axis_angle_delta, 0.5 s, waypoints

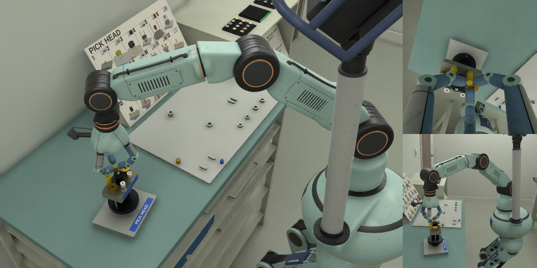R 396 494 170, -2 2 -100, 21 -98 -2, 16, tips 0 -16 132, 14 8 133, -14 8 133. Base. Camera -285 889 1041, 49 -52 -70, -72 -69 1

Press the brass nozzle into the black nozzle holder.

position: 0.0 -2.0 2.1; rotation: 0.01 -0.01 1.00 5.5; gripper: 2.3; thumb: 0.0 -0.4 0.0; index: 0.3 0.2 0.0; middle: -0.3 0.2 0.0
base: 0.0 0.0 0.0
